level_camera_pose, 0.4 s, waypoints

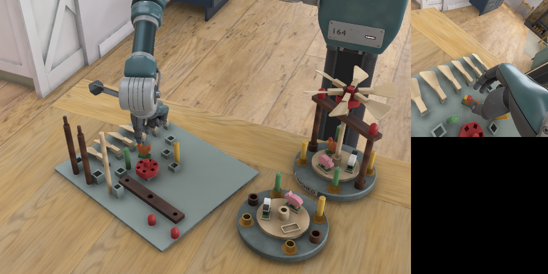R -159 786 1016, -14 99 3, 23 0 97, 24, tips 15 27 124, 24 66 126, 6 66 125, -10 41 66, -21 39 60. Base. Camera 869, 0 62 79, 100 0 0
R460697504486599503523500597024t500500500i500500500m500500500r500500500l500500500 B500500500

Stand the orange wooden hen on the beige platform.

R460701503486599504526500597024l500500499
